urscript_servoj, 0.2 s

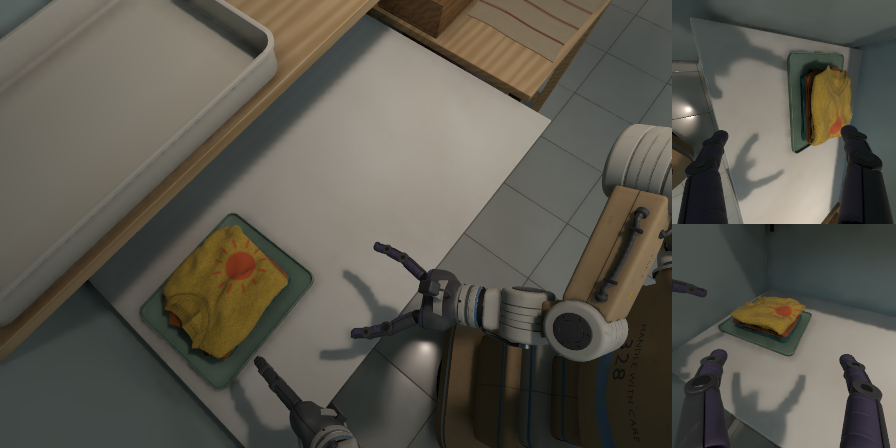R joints 148 -4 -115 107 -74 -19 -67, 541 -82 164, 90 -6 -43, -7 -100 0, 126, tips 0 -75 146, 0 74 147. L joints 126 8 -100 52 -66 15 -67, 632 97 139, 52 -30 -80, 70 -39 60, 126, tips 0 75 146, 0 -74 147. Torso joints 275. Base. Camera 529 53 826, 13 -33 -93, -98 -21 -6
servoj([2.5804, -0.0699, -2.0134, 1.8620, -1.2871, -0.3283, -1.1619]) # right
rq_move(0) # right
set_thumb([0.000, -0.075, 0.146]) # right
set_index([0.000, 0.074, 0.147]) # right
servoj([2.1952, 0.1344, -1.7369, 0.9081, -1.1561, 0.2568, -1.1709]) # left
rq_move(0) # left
set_thumb([0.000, 0.075, 0.146]) # left
set_index([0.000, -0.074, 0.147]) # left
set_torso([0.275])
set_base([0.000, 0.000, 0.0000])

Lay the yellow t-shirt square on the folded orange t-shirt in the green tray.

servoj([2.5735, -0.0658, -2.0189, 1.8577, -1.2806, -0.3328, -1.1698]) # right
servoj([2.1921, 0.1235, -1.7448, 0.8879, -1.1530, 0.2655, -1.1778]) # left
set_base([-0.013, 0.004, 0.0000])
